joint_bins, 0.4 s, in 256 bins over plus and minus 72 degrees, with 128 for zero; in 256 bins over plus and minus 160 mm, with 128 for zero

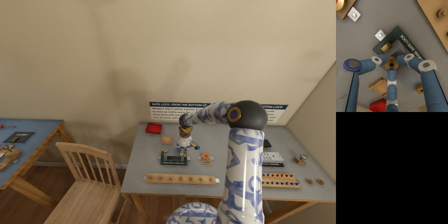R joints 16 43 34 104 -34 43 -71, 518 82 89, 0 0 -100, -30 95 0, 19, tips 0 -19 145, 14 9 146, -15 9 146. Torso joints 569. Base. Camera 26 155 803, 77 3 -64, 4 -100 0

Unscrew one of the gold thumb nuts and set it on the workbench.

140 136 146 128 110 135 53 8 128 128 128 128 128 128 128 128 128 128 128 128 128
